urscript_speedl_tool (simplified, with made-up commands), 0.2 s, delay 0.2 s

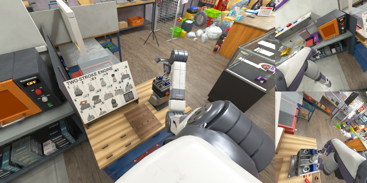R 187 527 653, 0 100 1, -3 -1 100, 9, tips 17 30 107, 18 64 108, 6 43 74, -10 40 66, -22 39 60. L -575 310 -156, 12 98 12, 70 0 -71, 96, tips 15 12 123, 21 -106 124, 4 -106 125, -13 -107 122, -28 -104 102. Base. Head -44 47. Camera 824, 0 73 68, 100 0 0

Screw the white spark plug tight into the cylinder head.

right: speedl(in_tool([-0.001, 0.000, -0.016, 0.00, 0.00, 0.28]), a=5)
right: rq_move(231)
right: set_thumb([0.000, 0.000, 0.000])
right: set_index([0.000, 0.000, 0.000])
right: set_middle([0.000, 0.000, 0.000])
right: set_ring([0.000, 0.000, 0.000])
right: set_little([0.000, 0.000, 0.000])
left: speedl(in_tool([0.000, 0.000, 0.000, 0.00, 0.00, 0.00]), a=5)
left: rq_move(0)
left: set_thumb([0.000, 0.000, 0.000])
left: set_index([0.000, 0.000, 0.000])
left: set_middle([0.000, 0.000, 0.000])
left: set_ring([0.000, 0.000, 0.000])
left: set_little([0.000, 0.000, 0.000])
set_base([0.000, 0.000, 0.00])
set_head([0.00, 0.00])
